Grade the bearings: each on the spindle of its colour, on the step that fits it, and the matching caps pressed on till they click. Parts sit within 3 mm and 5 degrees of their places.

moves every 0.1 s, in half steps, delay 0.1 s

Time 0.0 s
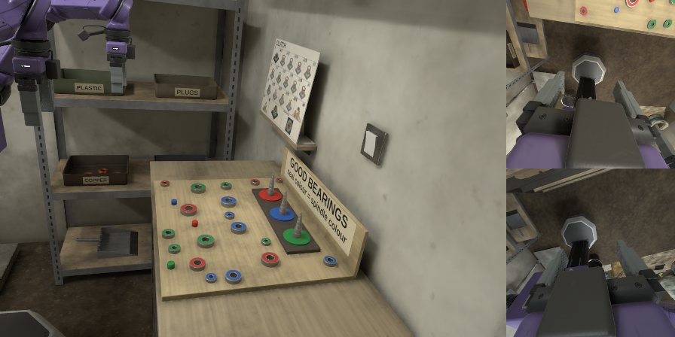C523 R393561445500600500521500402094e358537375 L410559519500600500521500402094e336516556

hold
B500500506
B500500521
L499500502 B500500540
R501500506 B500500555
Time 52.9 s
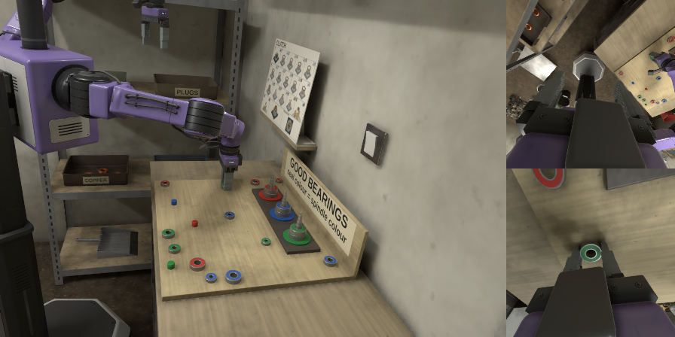C523 R492644547500600500527500404039e478559470 L413537609500600500579500438094e332494590

R531450458500496500500
R548440436500494500500
R563438417
R569442409499494502500
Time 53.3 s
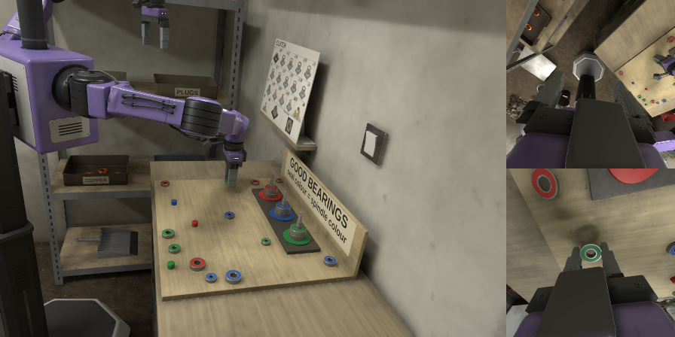C523 R497637541500600501529500404039e477557463 L413537610500600500579500438094e332494590

R571448406497494501500
R574454405498492499500
R574458405498494499500
R575460403500494500500
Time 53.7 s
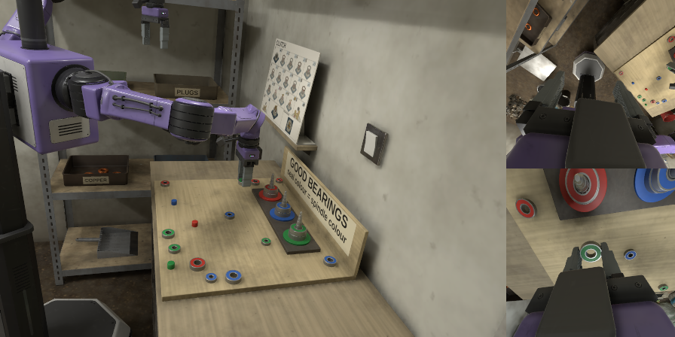C523 R509627525500600500533500406039e473555451 L413537609500600500579500438094e332494590

R574464401500494500500
R575468399500494500500
R575472399498494499500
R575474399498494499500
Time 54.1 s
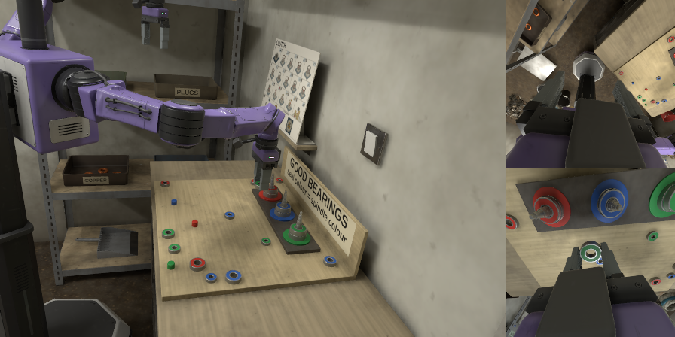C523 R522621508500600501537501407039e469555444 L413537609500600500579500438094e332494590

R577478400498494499500
R577484400498494499500
R577492400498494499500
R575498403498494499500
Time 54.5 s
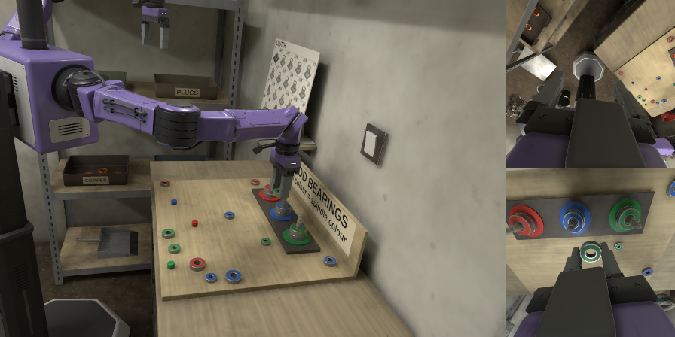C523 R536617490500600500540501408039e468555442 L413537609500600500579500438094e332494590

R561502420498494499500
R545504441
R526504469
hold
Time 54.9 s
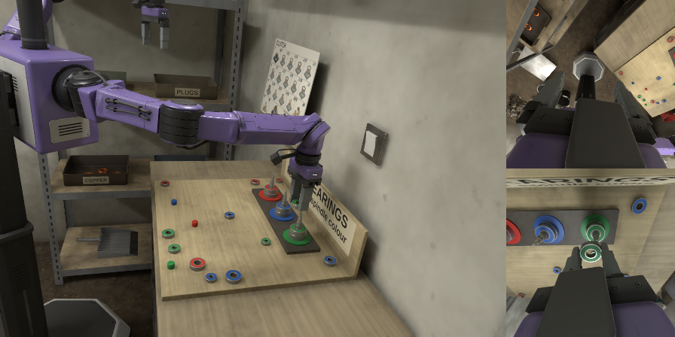C523 R547617475499600500543500410039e469555445 L413537609500600500579500438094e332494590

hold
hold
hold
hold
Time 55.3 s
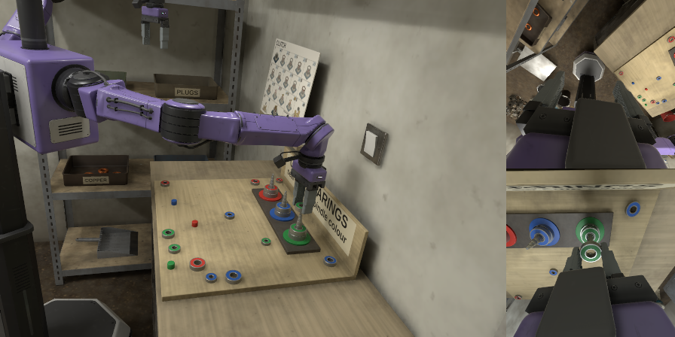C523 R549617473500600499543499410039e470555445 L413537609500600500579500438094e332494590

R500516500
R500534500
R499556502
R499566502
R500560500
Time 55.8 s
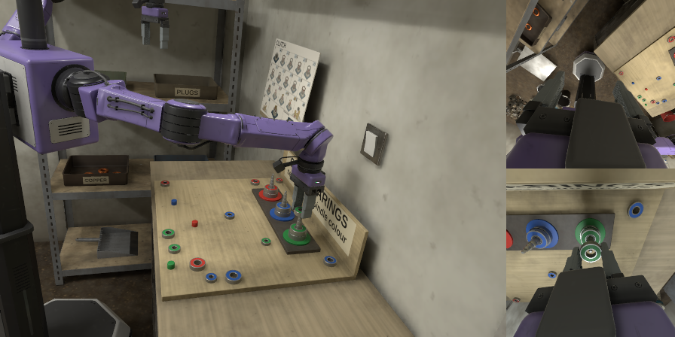C523 R549622474500600499544499410039e470555446 L413537609500600500579500438094e332494590

R500544500501502498500
R500526500501516498500
R498514499500532500500
R498510499500544500500
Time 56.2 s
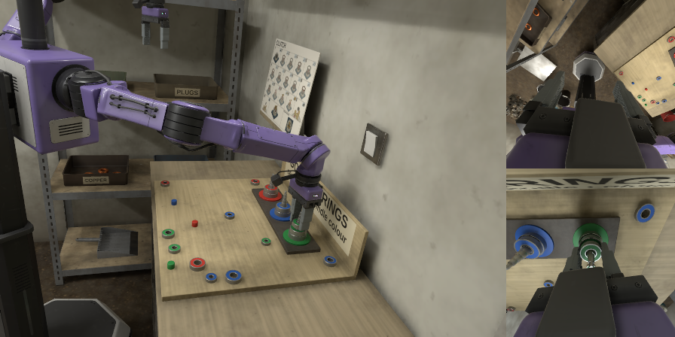C523 R549631474500600500541500409039e471556448 L413537609500600500579500438094e332494590

R500506500500546500500
R500504500500548500500
R500502500500546500500
R500502500500532500500
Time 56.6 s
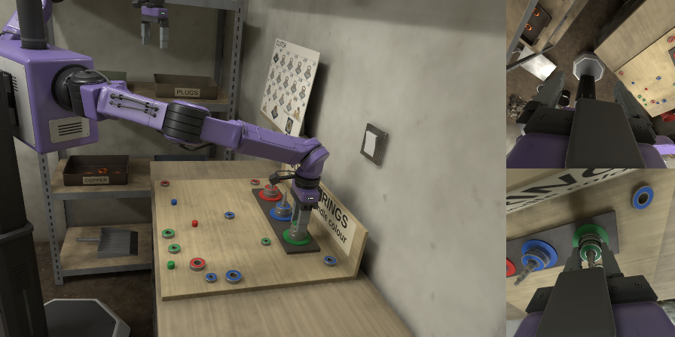C523 R549633474500600500516500401039e471556448 L413537609500600500579500438094e332494590

R500502500500516500500
hold
hold
hold
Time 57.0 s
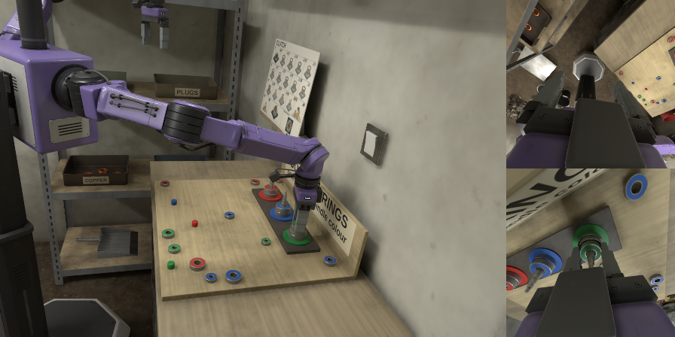C523 R549633474500600500501500400039e471556448 L413537609500600500579500438094e332494590

R500502500500500500514
hold
hold
hold
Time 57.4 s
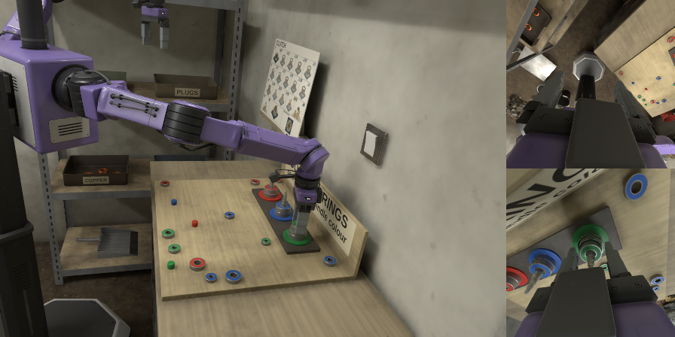C523 R549633473500600500501500400053e471556448 L413537609500600500579500438094e332494590

R488494499500498500500
R471488500500496500500
R443484488500492500500
R413482475500488500500
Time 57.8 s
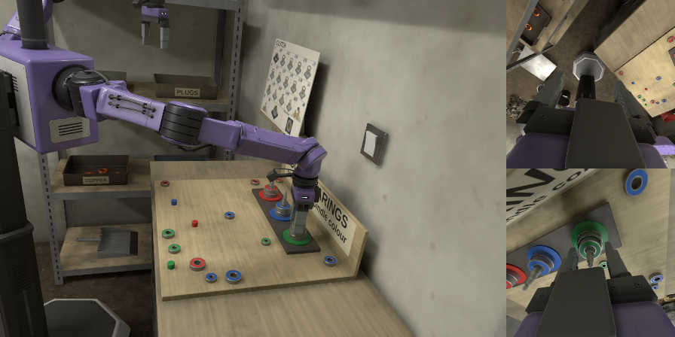C523 R546632474500600500503500400053e470556446 L413537609500600500579500438094e332494590

R395488451500486500500
R394494428502486501500e408516397
R405506409502486501500e403518411
R418514396501486503500e409510427
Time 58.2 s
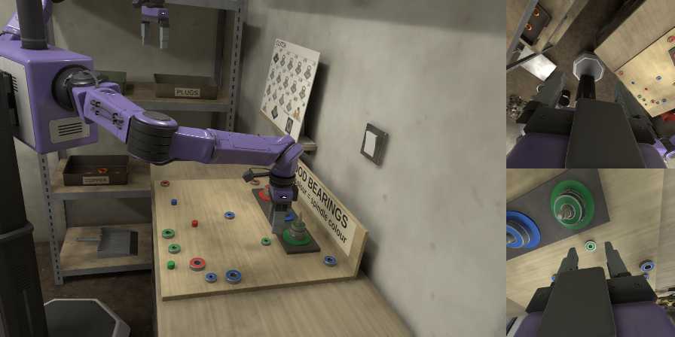C523 R529630465501600500510500401053e457559429 L413537609500600500579500438094e332495590

R430520390499486502500e409518438
R434526383499486502500
R437528383499486502500
R437528385499486502500
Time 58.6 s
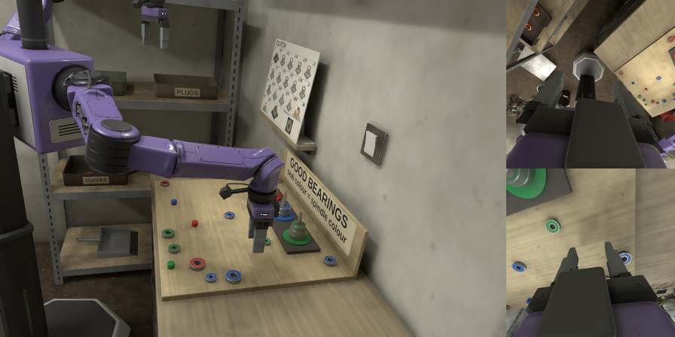C523 R517634446501600500519500402053e441562417 L413537609500600500579500438094e332494590

R445524400499486502500
R453518423500488500500
R466512450e462510489
Re477508494
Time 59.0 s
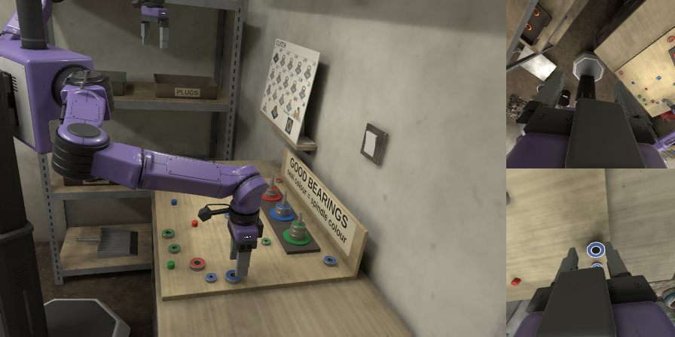C523 R507638429500600500527500404053e428564412 L413537609500600500579500438094e332494590

hold
hold
hold
hold
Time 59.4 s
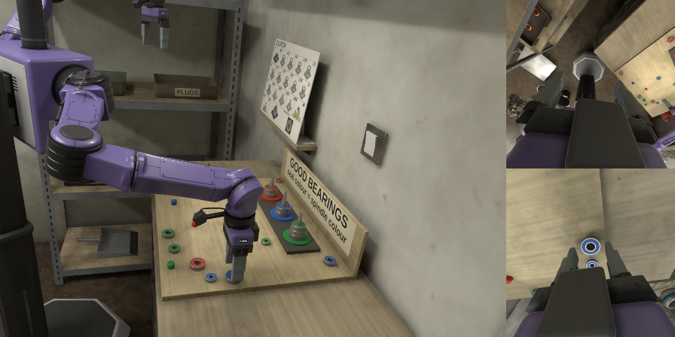C523 R506638427500600500527500404053e425565411 L413537609500600500579500438094e332494590

R500514500
R500530500
R500536500
R500528500
